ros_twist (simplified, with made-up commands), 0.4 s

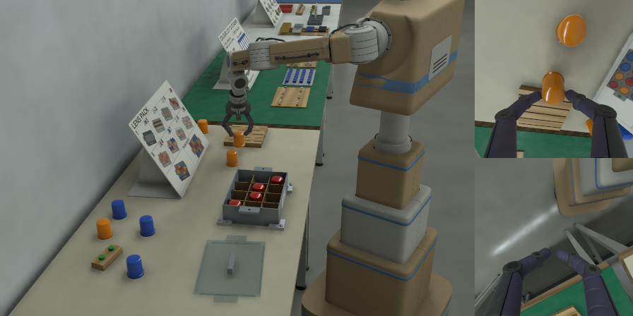R 250 -322 95, 0 1 -100, 21 98 1, 8, tips 0 -13 146, 0 12 146. L 519 217 85, 14 -15 -98, 77 64 1, 38, tips 0 27 146, 0 -27 146. Base. Camera -597 1677 933, 54 -70 -46, -80 -59 -4

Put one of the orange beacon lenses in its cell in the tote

right_twist: {linear: {x: 0.000, y: 0.000, z: 0.000}, angular: {x: 0.00, y: 0.00, z: 0.00}}
right_gripper: {position: 0.008}
right_thumb: {thumb_x: 0.000, thumb_y: 0.000, thumb_z: 0.000}
right_index: {index_x: 0.000, index_y: 0.000, index_z: 0.000}
left_twist: {linear: {x: -0.011, y: 0.008, z: 0.013}, angular: {x: 0.00, y: 0.00, z: -0.04}}
left_gripper: {position: 0.023}
left_thumb: {thumb_x: 0.000, thumb_y: 0.000, thumb_z: 0.000}
left_index: {index_x: 0.000, index_y: 0.000, index_z: 0.000}
cmd_vel: {linear: {x: 0.000, y: 0.000}, angular: {z: 0.000}}
